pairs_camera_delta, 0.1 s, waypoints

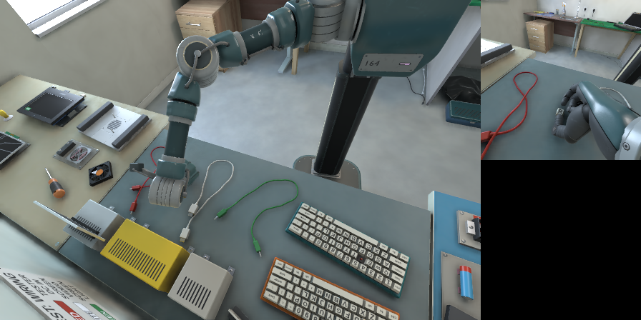R -213 59 762, -35 36 86, 42 -76 49, 10, tips 17 29 106, 17 65 108, 6 43 75, -10 40 66, -21 39 59. Base. Camera 629, -12 -58 -80

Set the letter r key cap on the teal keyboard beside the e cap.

position x=-1 y=+3 z=+5 grip=-6 thumb thumb_x=+0 thumb_y=+4 thumb_z=+0 index index_x=+1 index_y=-5 index_z=+0 middle middle_x=+0 middle_y=+0 middle_z=+0 ring ring_x=+1 ring_y=+0 ring_z=+0 little little_x=+0 little_y=+0 little_z=+0 | base forward=+0 left=-1 turn_left=+0.0
